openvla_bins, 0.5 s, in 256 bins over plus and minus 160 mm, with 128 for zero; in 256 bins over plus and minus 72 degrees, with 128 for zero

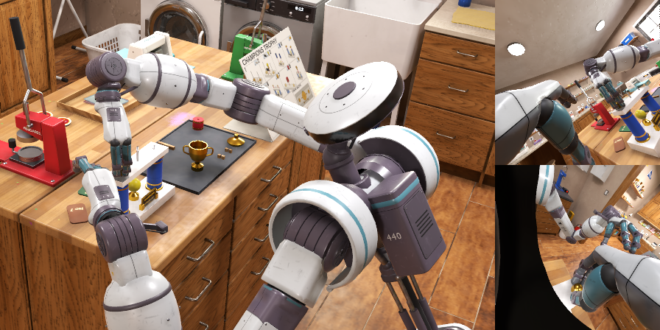R -330 5 1729, -8 86 51, 24 51 -83, 14, tips 22 41 153, 34 74 154, 9 76 154. L -354 73 1519, -43 21 88, 27 96 -10, 119, tips 21 14 152, 30 -130 154, 6 -130 154. Base. Camera 1081, 8 -86 -51

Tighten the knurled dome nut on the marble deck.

128 127 128 122 201 171 0 127 129 127 128 127 127 128 127 127 128 128 128 128 128 128 255 128 128 128 128 128 128 128 128 128 128 128 128
